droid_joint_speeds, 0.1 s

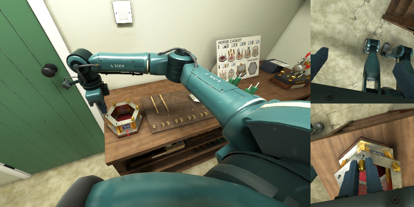R joints 89 12 -86 77 -91 94 -15, 502 -14 128, -1 -1 -100, 98 -18 -1, 12. L joints -7 130 21 133 127 -71 47, 304 263 233, 1 1 -100, 0 -100 -1, 110. Torso joints 368. Base. Head -29 43. Camera 101 -40 480, 63 -36 -69, -49 -87 0

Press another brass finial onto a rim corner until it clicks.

[0.00, 0.00, 0.00, -0.01, 0.00, 0.00, -0.01, 1.00, -0.01, 0.01, 0.01, -0.01, 0.00, 0.00, 0.00, 0.00, 0.000, 0.000, 0.000, 0.00, 0.00, 0.00]
